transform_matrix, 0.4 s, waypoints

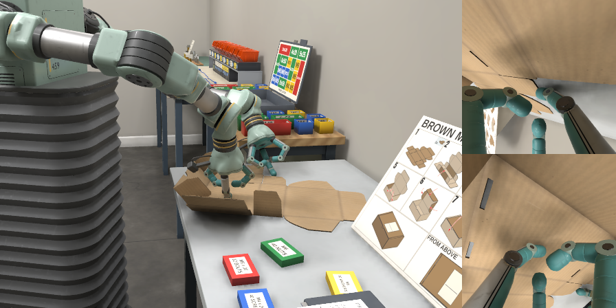R 530 17 12, 4 24 -97, -1 97 24, 12, tips 0 4 143, 17 10 108, -16 10 108. L 634 226 17, 42 -48 -77, -11 81 -57, 11, tips 0 3 148, 17 -10 109, -16 -9 108. Base. Camera 703 -1127 478, -14 95 -29, 99 15 2
right matrix: -0.999 -0.008 0.036 0.530 0.001 0.970 0.244 0.017 -0.037 0.244 -0.969 0.012; gripper: 0.012; thumb: 0.000 0.004 0.143; index: 0.017 0.010 0.108; middle: -0.016 0.010 0.108
left matrix: -0.898 -0.114 0.425 0.634 -0.331 0.811 -0.482 0.226 -0.289 -0.573 -0.767 0.017; gripper: 0.011; thumb: 0.000 0.003 0.148; index: 0.017 -0.010 0.109; middle: -0.016 -0.009 0.108
base: 0.000 0.000 0.000

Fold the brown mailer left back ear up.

right matrix: -0.999 -0.008 0.036 0.529 0.000 0.974 0.226 0.012 -0.036 0.226 -0.973 -0.005; gripper: 0.033; thumb: 0.000 -0.036 0.157
left matrix: -0.936 0.091 0.341 0.636 -0.190 0.684 -0.705 0.210 -0.297 -0.724 -0.623 0.048; gripper: 0.010; thumb: 0.000 -0.001 0.146
